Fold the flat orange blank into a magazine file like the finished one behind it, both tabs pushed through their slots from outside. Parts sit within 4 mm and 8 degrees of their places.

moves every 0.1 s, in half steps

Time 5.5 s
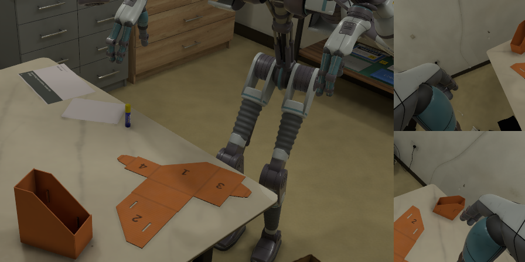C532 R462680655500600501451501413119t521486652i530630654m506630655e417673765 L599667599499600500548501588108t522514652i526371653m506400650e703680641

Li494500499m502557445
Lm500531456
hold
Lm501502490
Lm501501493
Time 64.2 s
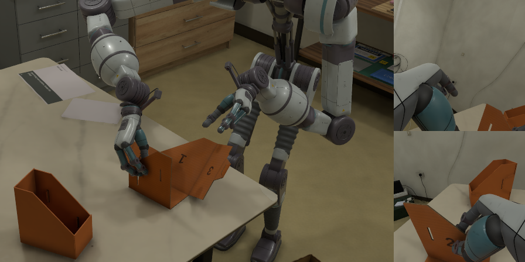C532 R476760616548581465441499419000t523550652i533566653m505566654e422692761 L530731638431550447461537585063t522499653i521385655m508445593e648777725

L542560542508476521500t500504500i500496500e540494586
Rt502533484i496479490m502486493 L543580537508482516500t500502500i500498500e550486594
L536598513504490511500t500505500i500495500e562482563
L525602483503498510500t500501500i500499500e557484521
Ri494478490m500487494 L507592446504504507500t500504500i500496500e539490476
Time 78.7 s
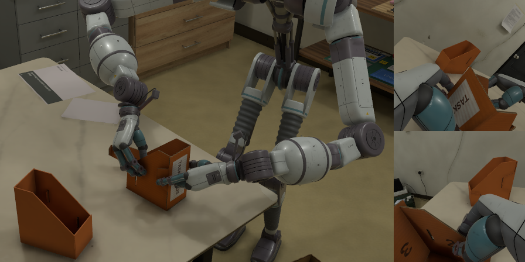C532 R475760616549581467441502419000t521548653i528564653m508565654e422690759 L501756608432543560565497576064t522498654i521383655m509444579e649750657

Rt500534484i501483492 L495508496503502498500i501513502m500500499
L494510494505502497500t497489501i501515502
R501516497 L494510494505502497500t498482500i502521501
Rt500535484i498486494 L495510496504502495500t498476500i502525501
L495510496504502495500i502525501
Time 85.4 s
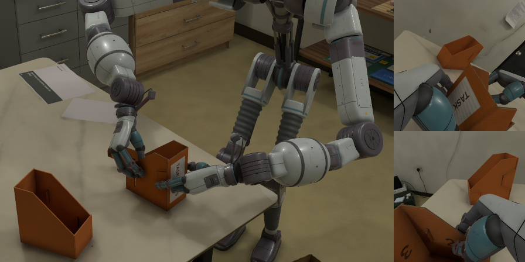C532 R474760614551580470441507419000t522549653i531566654m505566654e422688757 L500758607435542563566491574066t522500654i521382654m509446593e648749655

Rt500499500i500501500m501500500 Li500505501
Rm501501500
hold
Rt500501499i500501500m500501500
R501502497t500499499i500503500m500503500
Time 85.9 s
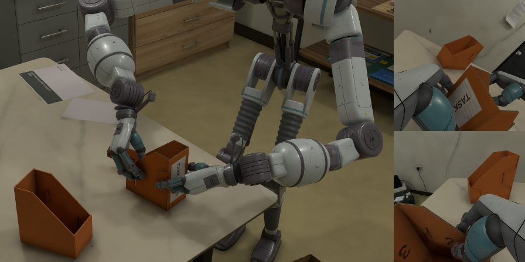C532 R474762614552580470441508419002t522546653i531567654m506568655e422689757 L500759607435542563566491574065t522500653i522385655m509446593e648749655

Rm500504499
Ri500501500m500502500 Li500503500
Rt499496500i500504500m500505500
Rt499493500i499506500m500506500
Rt499494501i499506501 Li499501500
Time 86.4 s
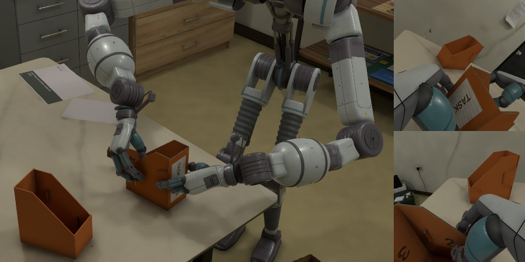C532 R474762614552580470441508419015t521540652i531574654m506575654e422689757 L500759607435542563566490574065t522501653i522386655m509446593e648749655

Rt500498501 Lt499498499i499501499
R495494503t500497501i499505501m500504501 Li499500499
R490486506t500499500i499502500m500502500 Lt500498500
R482470516504502502500t500496500i500505500m500504500e491472512
R478462522508504505500t500495500i500505500m500505500e489464516 Li500500501
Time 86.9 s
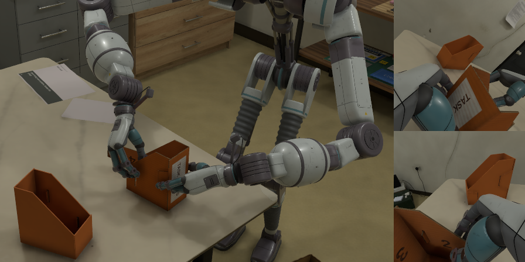C532 R472758616550581471440508420024t521536653i530580655m506580654e421687758 L500759607435542563566490574065t521500653i521385654m509446593e648749655

R483470515505504504500e492470510 Li501500501
Re498490504
R500502500i500501500
hold
hold
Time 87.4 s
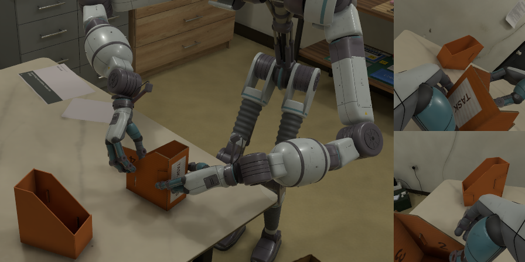C532 R470756617549582471439509421031t521532653i530583655m506584655e420683760 L500759607435542563566490574065t521500653i522384655m509446593e648748655

R499496503 L500498500
R497488507503504501500t500499500i500501500m500501500 L500498500
R488476523505514501500t500497500i500503500m500503500
R482464544508524502500t500499500i500501500m500501500 L501500502
R481464561509532499500t500496500i500504500m500504500
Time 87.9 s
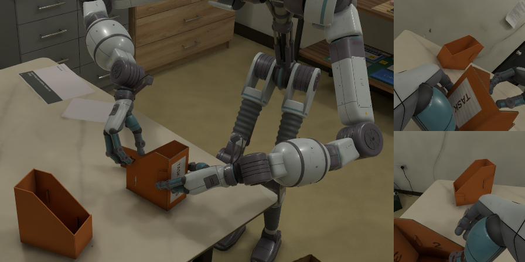C532 R467750623545584469430511429035t521531653i530585655m506586655e419681764 L500758607435542563566490574065t521500653i522384655m509446593e648748655

R485470565508536498500t500499500i500501500m500501500 L499498503498498501500t500498501i500501500
R492482563506538494500t500496500i500504500m500504500e494492541 Li500502500
R494488560506538494500t501499500i500501500m500501500 L499502498t500496500i500503500
R497494558507538491500t501496500i500503500m500503500 Lt500487500i500512501m500500497
R497498558507538491500t500499500i500501500m500501500 L498502497t501477500i502523501m500501496
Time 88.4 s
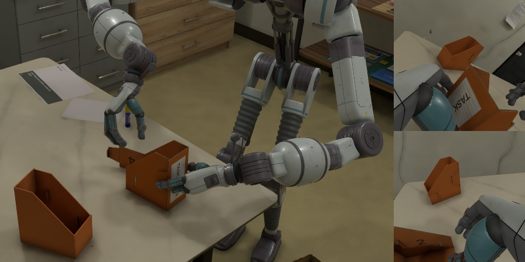C532 R465746639537583459412519457043t522527653i530589655m506590655e417680774 L500758607434542563566491575061t521497653i521385655m509445591e648748655

R499500557505538492500t500497500i500503500m500503500 Lt501475500i502526501
R498500555505540492500t500499500i500501500m500501500 Lt500483500i501518501m500500496
R497506553508540493500t500497500i500502500m500502500e498500508 Lt500489501i500511501m500500496
R498508550508538493500t500499500 Lt500492501i500507501m500500496
R496514547508538493500t500498500i500502500m500502500 Lt500495501i500504501m500500496
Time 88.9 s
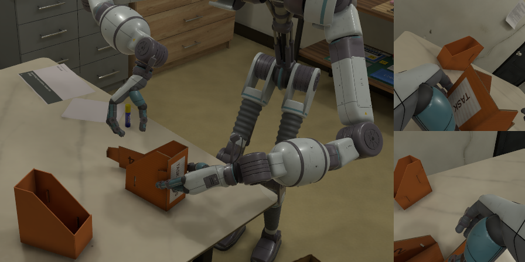C532 R463746652527583451404525490047t521524653i530592655m506592655e417681779 L500758607434542563566491575060t521497654i521387655m509446585e648749655

R495522545508540493500 Lm500500496
R494530541509540495500 Lt501491501i501509501m500500496
R494540536510538494500e504518484 Lt501482500i501517500m500499498
R493562530510536494500e506524480 Lt501472499i502527500m500499499
R490578522509534495500e510534478 Lm500499499
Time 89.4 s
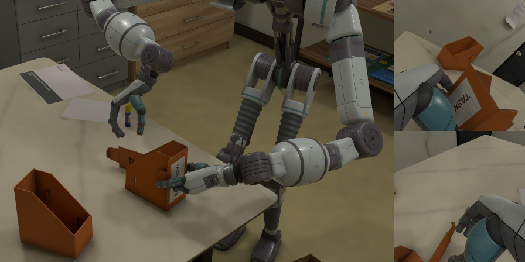C532 R461757662515585450408530524049t521523653i530593655m506593655e418686777 L500758607434542563566491575059t521496654i521388655m509445581e648749655

R494578513505522497500e513536478 Lt501478500i502521501m500499498
R498560501503510498500 Lt500484500i501516501
R499532498503504501500 Lt500488500i501512501
Lt500489501i500511501
R500500500 Lt500490501i500509501
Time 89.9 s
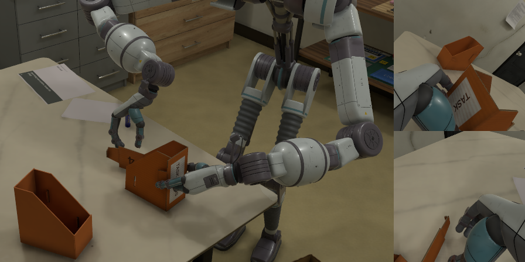C532 R460767662512586451410530532050t521523653i530593655m506593655e420692774 L500758607434542563566491575061t521497654i521387655m509444579e647749655

Lt500492501i500508501
Lt501489501i501510501
Lt501483500i501516501
Lt501478500i501520501
R500498500 L501498502i501521500
Lt501480500i502520500
Lt501481500i502518501
Lt500484500i501515501
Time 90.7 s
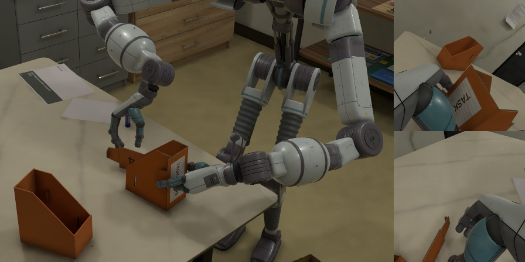C532 R460767662512586451410530532050t521523653i530593655m506593655e420691774 L500758607434542563566491575060t521496654i522388655m509444579e648749655

Lt500487500i500512501
R498500497500492500500 Lt500490500i500510500
R490500492499480498500 Lt501491501i501509501
R484500489499472498500 Lt501492501i501506501
R481500488499468498500 L500500500t501495501i500504501
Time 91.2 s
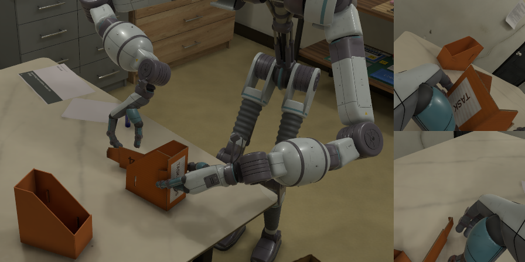C532 R459767661518586453407531521050t521523653i530593655m506593655e419690777 L500758607434542563566491575061t521497654i522387655m509444579e648749655

R481500488499466498500e493476530
R482498485497466499500e493476527 Lt500491500i500509500m500500501
R478496478499472491500e495478519 Lt500483500i501516501
R475496466501480478500e496482509 Lt501477499i502522500
R470490450504488467500e497484490 Lt500482500i501517501
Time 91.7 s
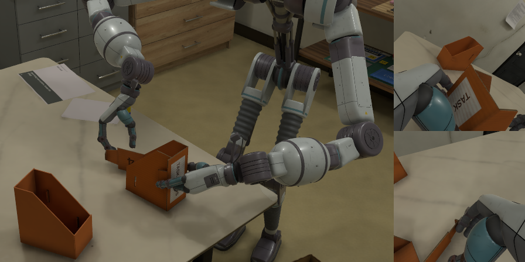C532 R454767656535584459407537497050t521523653i530593655m506593655e418685782 L500758607434542562566491575059t521496653i522387655m509444580e648748655

R472490438508492463500e498490466 Lt501489501i501512501m500500499
R480488424514492468500e502496433 Lt500493501i500508501
R492486409522492478500 Lt500495501i500505501
R506492410526488493500 Lt500496500i500504500
R519496419527486507500 Lt500492500i501508501m500500501
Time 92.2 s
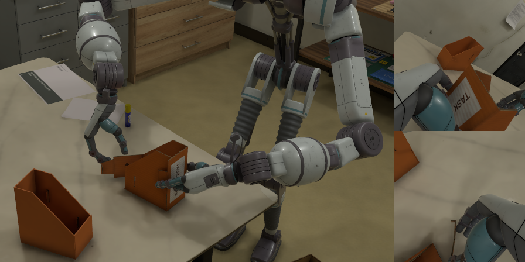C532 R452764637557579475419558498050t521523653i530593655m506593655e419684763 L500758607434542562565491575061t521497654i521386655m509444579e648749655

R524500439525482518500 Lt500486500i501514501
R524500458520478525500
R522502470515476528500i500499500e524482423 Lt500491500i501510501m500500499
R524504474511476531500 Lt500495501i501507501
R523506477509474530500 Lt500497500i501504500
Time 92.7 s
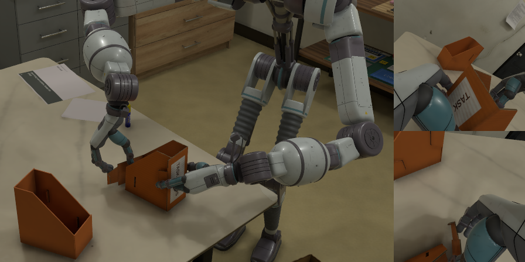C532 R457765627542591498410542490049t521523653i530593655m506593655e426681739 L500758607434542562565492575060t522496653i521387655m509444579e648748655

R524510481507472526500 Lt499498500i500503500m500500501
R521506485505470523500 Lt499496500i500504501m500501503
R520504486501468518500i500500499 Lt499497500i500503501
R520504486501464513500e506490482 Lt500498500i501502500m500500503
R518504487500464512500e503488489 Lt500497500i501503500m500500503
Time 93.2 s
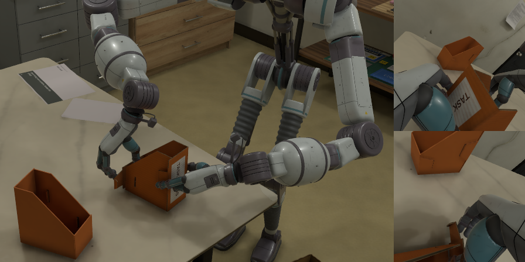C532 R461767623523597511410526466049t521523653i530592654m506593655e429680731 L500758607434542562566491575061t521497653i521386655m509445582e648749655

R515502491500462507500e500490496 Lt500495501i501505501m500500501
R514500492501462502500e496490505 Lt500496501i500503501
R511500496503462498500i500500501 Lt500495500i500504500
R512498497504462495500i501499501 Lt500494500i500505500m500500501
R513500499504466495500 Lt501489500i501510500
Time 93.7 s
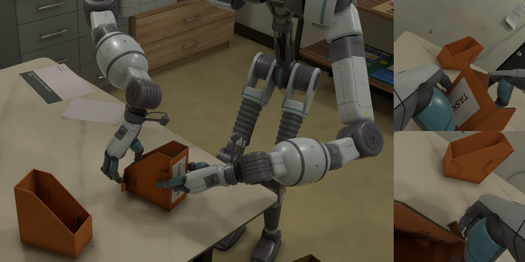C532 R464767622516597519425525438051t521523653i529595655m506593655e429677731 L500758607434542563566491575061t521497653i521387655m509445583e648749655

R512500500504472495500i501497500 Lt500487501i501511501m500500499
R510500501503480498500i501497500 Lt500491501i501507501m500500497
Ri501496500 Lt500493501i501505501
Lt500495500i500504500
R502502499499500498500 Lt500496500i500503500m500500501
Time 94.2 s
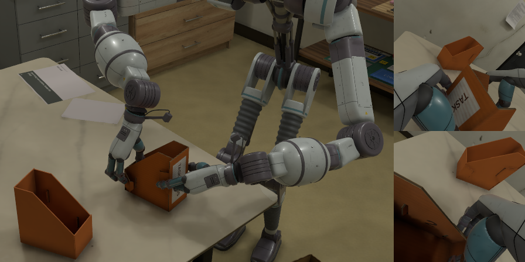C532 R466766622514596523435527429050t521523653i530594655m506593655e429677731 L500758607434542563566491575061t521497653i521388655m509445581e648749655

Li500502500m500500503
Ri500497499 Lt501497500i501501500m500500505
Lm500500505
R499500503 Li500501500m500500504
R500500504 Lm500500503
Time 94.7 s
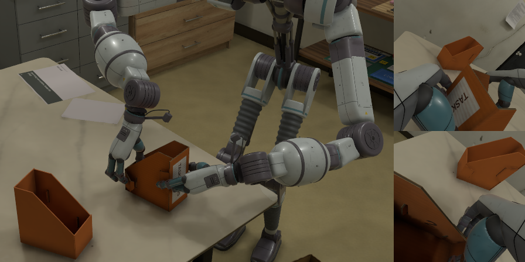C532 R466767622514596523436527428049t521523653i530593654m506593655e428677731 L500758607434542563566491575061t521498653i522387654m509445587e648749655

R502500508 Lt501498501m500500503
R508500509
R511500510 Li500500501
R512500509 Lt500497500m500500501
R510500508
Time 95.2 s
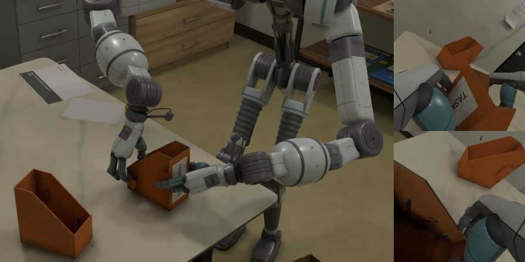C532 R467767624514596523435527428050t521523653i530593654m506593655e428677733 L500758607435542563566491575063t521499653i521386655m509445590e648749655

R508500505i500497500 Lt500494500i500503500
R509500504e501494497 L498502501500500500500t501491501i501507500m500500498
R511500503 Lt501491501m500500496
Lt501493501i500503500
Lt501494501i499501500m500500496
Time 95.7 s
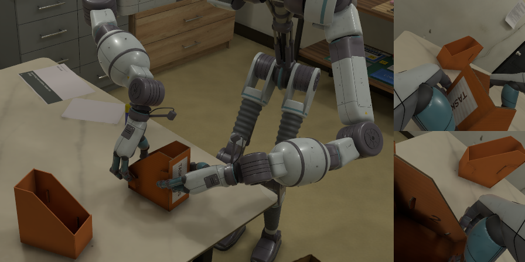C532 R469767625514596523435527428050t521523653i530593655m506593655e428677732 L500758607435542563566491574061t521498653i522389655m509445587e648748655

Lt501495501i499500500
Lt501496500m500500499
Lm500500502
R500500500 Lt501497500i501500500m500500503
R496500498 Lt501497501m500500503
R495500499i501497500 Lm500500503
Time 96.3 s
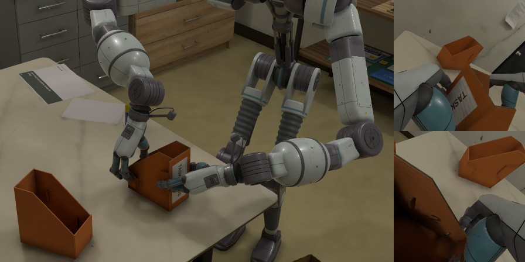C532 R469767625515596523435527429050t521523653i530593655m506593655e428677732 L500758607435542563566491574062t521498653i522387655m509445587e648748655

R493500500
R494500501 Li499500500m500500502
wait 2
Lm500500501
hold
R499500503
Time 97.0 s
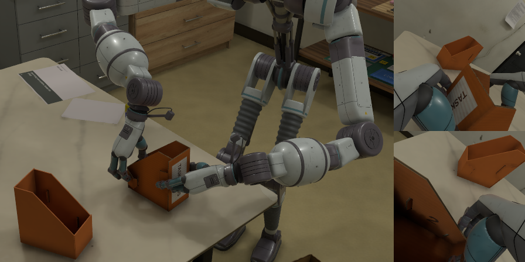C532 R468767625515596523435527429049t521523653i530592655m506593655e428677733 L500758607435542563566491574062t521498653i521387654m509445591e648748655

R498500504i499499500
R499500505
R503500505 Li500501500
R505500504
R507500503i500498499
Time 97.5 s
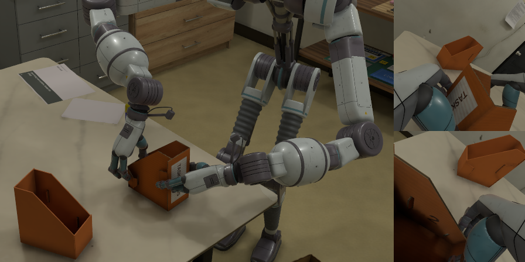C532 R468767626515596523435527429050t522523653i529593655m506593655e427677734 L500758607435542563566491574062t521498653i521387654m509445591e648749655

R505500504
R505500504
R504500502
hold
Ri501498500
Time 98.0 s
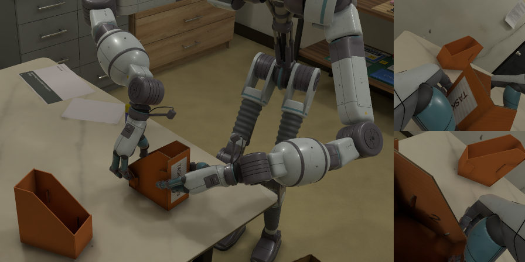C532 R469767627515596523435527429050t522523653i530593654m506593655e427677734 L500758607435542563566491574062t521499653i521387654m509445591e648748655

hold
Lt500496500i500502500
R500500500 Lt501487501i501510501m500500499
R499500498 Lt501477500i501519501m500500496
L500500500t502471499i502524500
Lt502475499i502520500m500500496
L501500502t501479500i501517501m500500496
Lt501482501i501513501m500500496
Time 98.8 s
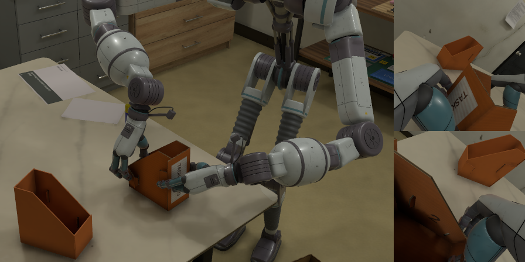C532 R468767626515596523435527429050t522523653i530593654m506593655e427677734 L500758607435542563566491574059t521497653i522390655m509445585e648748655

R499500503i500498500 Lt501487501i501509501m500500496
Lt501488501i501508501m500500496
R498500504 Lt501484501i501511501
Lt501479500i500516500m500499497
Lt501476500i501520500
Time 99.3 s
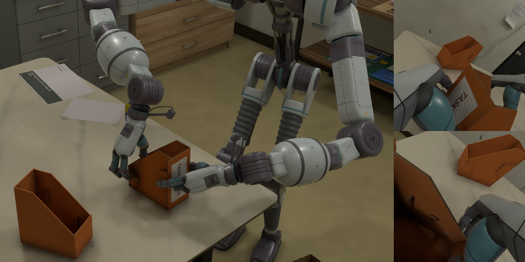C532 R468767627515596523435527429050t522523653i530593655m506593655e427677734 L500758607435542563566491574060t521497653i522389655m509445580e648749655

Lt501475499
Lt501478500i501516501
Rt499500500 Lt501481500i501514500
Lt501485501i500511501
R499500503 Li500510501
R498500504t498500500 Lt501487501i500508501
R498500504 Lt501483501i501512501
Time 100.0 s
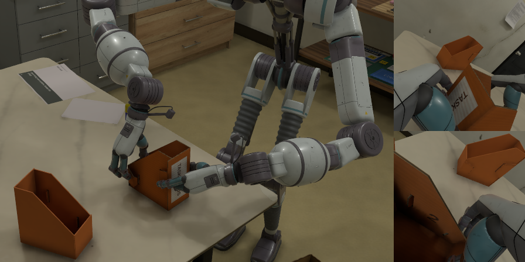C532 R468767627515596523435527429050t522523653i530593655m506593655e427677735 L500758607435542563566491574061t521498653i521389655m509444579e648749655

R500500504 Lt502476500i502519500
Lt502472499i502523500
Rt497499500 Li501522500
Lt502475500i501519500
Lt501478500i500516500
Lt501482500i500513500
R502500503 Lt501483501i500512501
R503500505t496499500 Lt501484501i500510501
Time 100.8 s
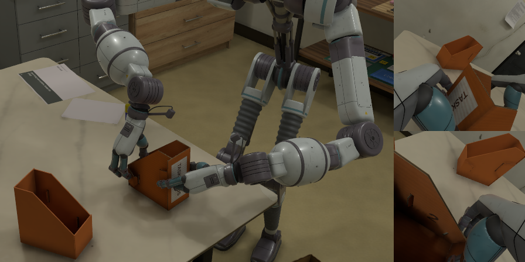C532 R468766628515596523435527429050t522523653i530593655m506593655e427677735 L500758607435542563566491574060t521498653i521390655m509444579e648749655

R503500505 Lt501486501i500508501
R503500505 Lt502481500i501512500
R503500505t496498500 Lt502473500i502519500
R503502505i500497500 Lt502471500i502521500
R503502505 Lt502476500i501517500
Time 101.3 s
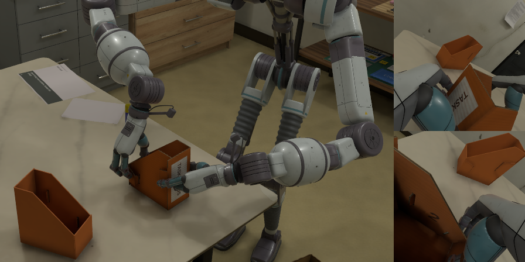C532 R469766629515596523435527429049t522524653i530593655m506593655e426677736 L500758608435542564567491574060t521498653i522391655m509444579e648748655

Rt496497500 Lt502479500i500514500
Rt495496499 Lt502481500i500512500
Ri500498499 Lt502482501i500510501
Lt501486501i499506501
R503500501t495496500 Lt501487501i499505500
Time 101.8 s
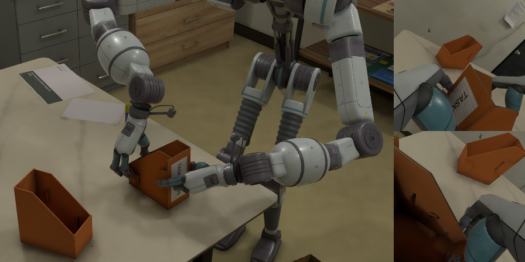C532 R469767629515596523435527429049t521524653i529593654m506593655e426677736 L500758608436542564567491574061t521499653i522390655m509444579e648748655

Rt496496500 Lt502482501i500509500
R505500501t496496500 Lt502474500i500517500m500500501
R507500503 Li501517500
R508500505 Lt502477500i500514500
R505500504t498498501 Lt502480501i501511501m500500499
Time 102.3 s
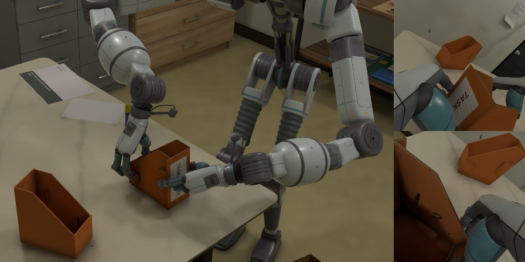C532 R470766629515596523435527429053t519521653i530593654m506593655e426677736 L500758607435542564567491574061t521499653i522391655m509444579e648748655

R505500504t501502500i500498500m500498499 Lt502482501i501510501
R507500503t503509500i500495500m500497499 Lt501483501i500509501
Rt503515498i500492499m500495499 Lt501479500i500514500
Rt502500500i500499500m500501500 Lt502471500i501523500
Lt503468499i502525499
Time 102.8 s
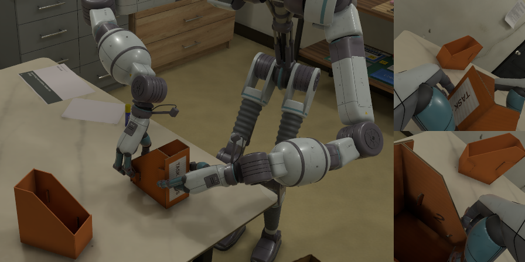C532 R471767630515596523435527429040t521530652i529592654m506590654e426677736 L500758607435542564567491574061t521499653i521390655m509444578e648748655

Rm500503501 Lt503471500i502522500
Ri501499500 Lt502474500i501520500
R499500498500502500500 Lt501475500i501518500
R498502497500504500500e501496495 Lt501476500i501516500
R499502494500506500500i500498500e502494492 Lt501477500
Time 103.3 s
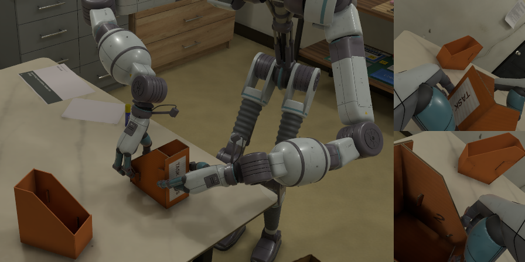C532 R471767630515596523434527430050t521523653i530594655m506593655e427677735 L500758607435542563566491574061t522499653i521390655m509444578e648748655

R499500494500508500500 Lt501478500i501515500
R501500495502508499500 Lt501479501i501514501
R502500496502506499500i500498500 Lt501481501i501513501
R503500498 Lt501482501i501512501
Lt501478500i501517501
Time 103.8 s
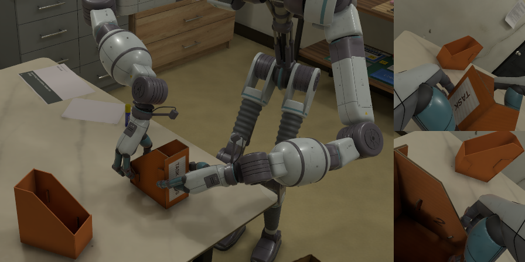C532 R471766628517596522431528433050t521523653i530593655m506593655e427677733 L500758607435542563566491574061t522498653i521388655m509444578e648749655

Lt501471499i502524500
Lt501469499i502526500
hold
Ri499498500 Lt502470499
R499500503
R498500504i500497500
hold
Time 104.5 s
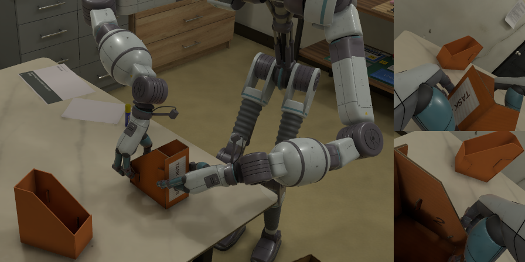C532 R471766629516596522431527433050t521523653i530593655m506593655e427677734 L500758607435542563566491574061t522498653i522389655m509444578e648749655

R498502501
Ri500498499 Lt501471499i502524500
hold
hold
R501500502i500499500
R502498503
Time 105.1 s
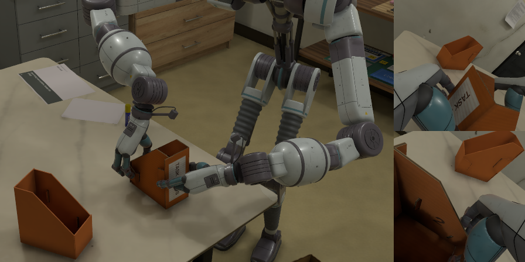C532 R471767629517596523431528433049t521523653i530592654m506593655e427677734 L500758607435542563566491574061t521498653i522389655m509444578e648749655

R503500505i500499500
R505500504i500499500
R505500504
R504500502
hold
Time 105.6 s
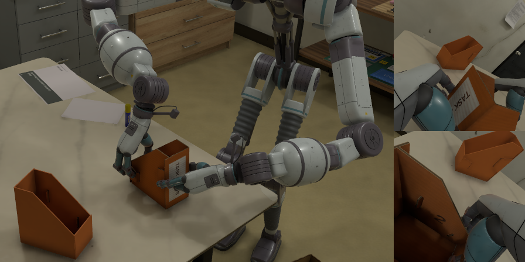C532 R471766630516596522431527433050t521523653i530593655m506593655e427677734 L500758607435542563566491574061t521498653i522389655m509444578e648749655

hold
hold
R503500501t500503500i500499500m500497500
R505500501t500505500i500496500
Rt501513498i500491499m500495499
R504500500498500501500t501514497i500489498m500495498
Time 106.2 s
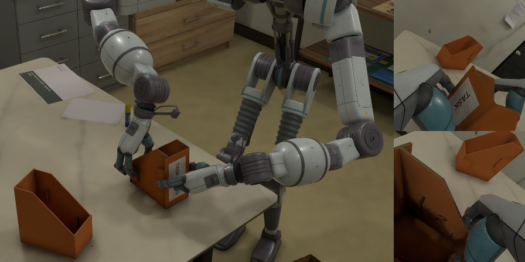C532 R472767630516596522431527433042t522529653i530591655m506591655e427677734 L500758607435542563567491574061t521498653i522389655m509444578e648749655

R502502499497500502500t501518496i500487497m500493498
R499502498493500504500t501513497m500495498 Lt503471499
R499502498491500505500t501509498i500491498m500496499
R498502497491500505500t500502499
R498502497492502507500t500501500
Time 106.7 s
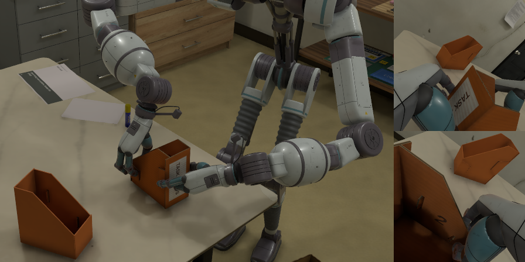C532 R471767629513598517430521432016t523547648i530582653m506584652e427678735 L500758607435542564567491574061t521498653i522390655m509444578e648748655

R498502497492502507500t500499500i500496499 Lt502478500i500517500
R498502497491500505500t500501500i500496499 Lt500493501i500506501
R496504498491500505500t500503499i500495499m500499500 Lt499500500i501500500
R496504498492500507500t501511497i500487497m500491499 Lt500501500i501500500
R496504498492500507500m500491499 Li500499500
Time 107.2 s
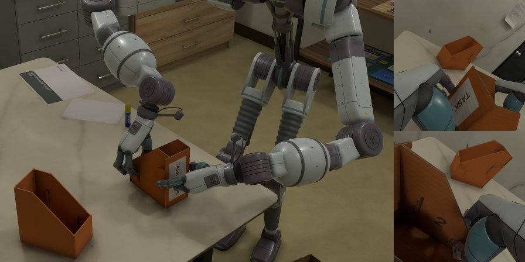C532 R470768628508599510428513432009t523550648i530576652m506581652e427679736 L500758607435542563566491574064t521501653i523388655m509444578e648749655

R498502497491500505500t500510498i500490498m500492499e499498503 Lt501500500
R496502498491502505500t501511496i499489497m500495499 Lt500502500i500497500
R495502496492502507500t501513496i499489497m500494499
R496506498492500507500t501513496i499488497m500494499
R498504497491500505500t501513496m500494499 Lt500499500i500499500m500501505
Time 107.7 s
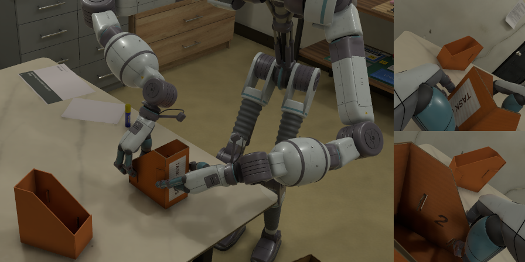C532 R469768627502600503427504431002t523552648i529573653m506575653e426680737 L500758607435542563566491575068t521503653i522385655m509444578e648749655

R498506497493500504500t502513495i500487496m501494498 Li499499500m500501506
Rt502514495i500486495m501493498
R499506498498500501500
Rt502515494
hold
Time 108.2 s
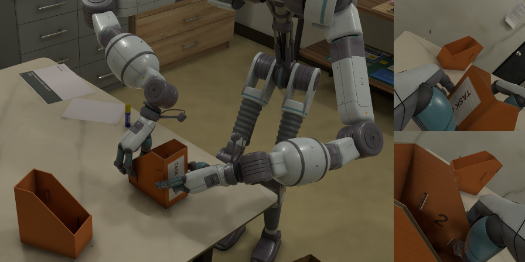C532 R469768626500600499427500431001t523552649i529572653m506574653e426681738 L500758607435542563566491575067t521502653i521383655m509445584e648748655

Li500502500
hold
hold
Li501502501
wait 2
Rt502512496i500490497m500495498 Lt500502500i500501500
Rt501504499i500497499m500498499 Lt500505500i500496500m500500504
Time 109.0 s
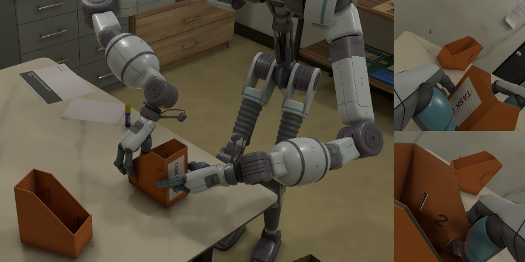C532 R469768626500600499427500431001t523552649i529572653m506574653e426681738 L500758607435542563566491575067t521502653i522384655m509445584e648748655

Rt500499500i500501500m500501500 Lt500507500i500491499m500500506
Li500492499m500500506
Rt500499500 Li500495499m500500504
Li500499500m500500503
Rt500499500i500501500m500501500 Li500501500
